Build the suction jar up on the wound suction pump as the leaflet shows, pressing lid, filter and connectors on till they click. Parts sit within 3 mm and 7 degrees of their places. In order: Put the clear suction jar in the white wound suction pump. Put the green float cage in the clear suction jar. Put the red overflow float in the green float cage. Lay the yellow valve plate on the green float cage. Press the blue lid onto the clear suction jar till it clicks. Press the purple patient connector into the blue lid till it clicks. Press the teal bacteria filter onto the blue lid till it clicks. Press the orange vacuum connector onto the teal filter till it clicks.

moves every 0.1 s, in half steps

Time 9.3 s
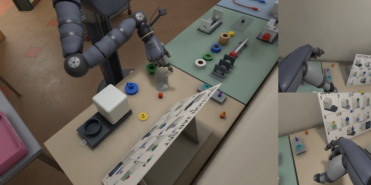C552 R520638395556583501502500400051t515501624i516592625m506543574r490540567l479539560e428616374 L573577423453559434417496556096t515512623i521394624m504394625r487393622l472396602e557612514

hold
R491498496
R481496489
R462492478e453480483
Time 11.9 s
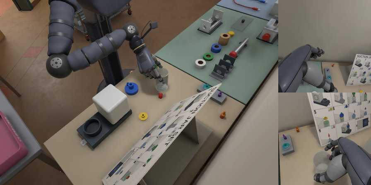C552 R510646386556583502503501400048t515504624i516589625m506543574r490540567l479539560e412613372 L572577423453559434417496556096t515512623i521394624m504394625r487393622l472396602e557612514

Rt500505500i500494500
Rt499505500i499494500
Rt499505500i499495500
Rt500504500i500495500
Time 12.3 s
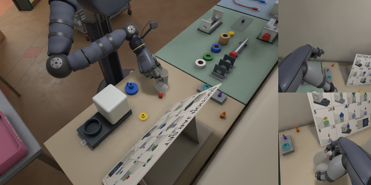C552 R510646386556583502503501400037t515510624i515582625m506543574r490540567l479539560e412613372 L573577423453559434417496556096t515512623i521394624m504394625r487393622l472396602e557612514

Rt500504500i500495500
Rt500504500i500495500
Rt500502500i500498500
Rt501508499i501492499m500500498r500501498l500500498
Rt501515499i501485498m500500497r500500497l501500497
Rt502517498i502483497r500500497
R500492500t501519498i502482497m500500497r500500497l501501497
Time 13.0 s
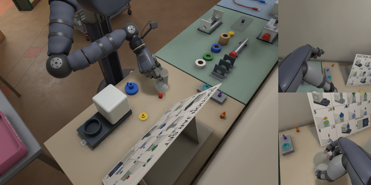C552 R510646386556583502503501400034t515512624i515579625m506544572r490540564l479539557e412613372 L573577423453559434417496556096t515512623i521394624m504394625r487393622l472396602e557612514

R500480500i502482497m501500497r500500497
R492462494499502502500m501500497r500500497l500500498e501480488
R480440483499504504500m500500497r500500497l500500498e494466481
R465424470500506507500e480454476
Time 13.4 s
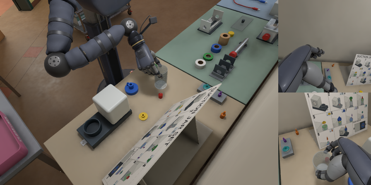C552 R508639384555584501501500400034t514512624i515579625m507544568r490540561l479540555e412609370 L573577423453559434417496556096t515512623i521394624m504394625r487393622l472396602e557612514

R453420456500506510500m500500497r500501497l500501498
R444422448500508510500
R441424445501508508500m500500497r500501498l500501498
R438428446501508508500
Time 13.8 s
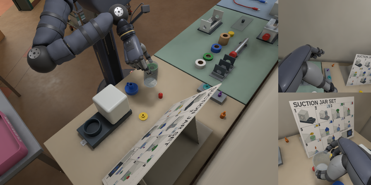C552 R497622374549587498496501400034t514512624i515579625m507544565r490541558l479541552e403597366 L573577423453559434417496556096t515512623i521394624m504394625r487393622l472396602e557612514

R436432444500510507500m500501498r499501498
R432438444500510507500
R426444442499508504500
R419454442500508503500r500502499l500501499
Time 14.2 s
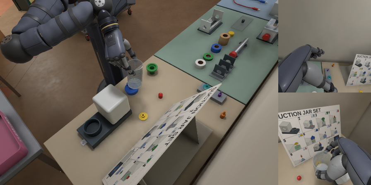C552 R482609362544589495489500401034t514512624i515579625m506545563r490542556l478541551e388584367 L573577423453559434417496556096t515512623i521394624m504394625r487393622l472396602e557612514

R414466441499508502500
R410478440500508500500
R409488442501510498500
R406496442500510497500e412410582
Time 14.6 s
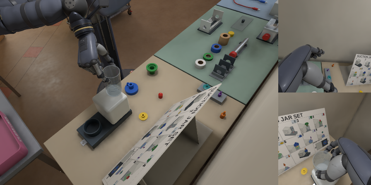C552 R463604349544590493483501402034t514512624i515579625m506545563r490543555l478542551e365565379 L572577423453559434417496556096t515512623i521394624m504394625r487393622l472396602e557612514

R405502444498510496500e428426583
R405512447498510496500
R409526452498510496500
R421544463499510494500
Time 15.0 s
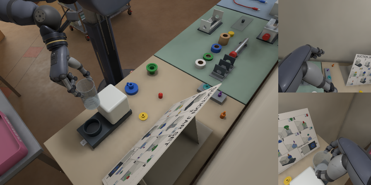C552 R443607337546588489476500403034t514512624i515579625m506545563r490543555l478542551e353552396 L572577423453559434417496556096t515512623i521394624m504394625r487393622l472396602e557612514

R434560475499508492500
R447572484497508490500
R457578491496508492500
R468568497497506493500
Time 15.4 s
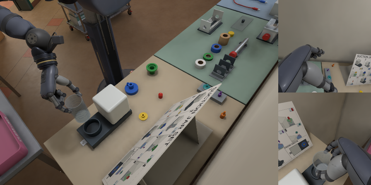C552 R431621333551585484470500405034t514512624i515579625m506545563r490543555l478542551e349550401 L572577423453559434417496556096t515512623i521394624m504394625r487393622l472396602e557612514

R480546498499504494500
R490524500
R496510502498502499500t503519497
hold
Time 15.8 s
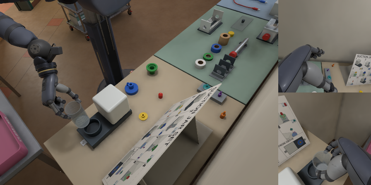C552 R428628333553583483468501405034t515512624i515579625m506545563r490543555l478542551e349553401 L572577423453559434417496556096t515512623i521394624m504394625r487393622l472396602e557612514

hold
hold
R510500497498500499500
R522500494494500498500
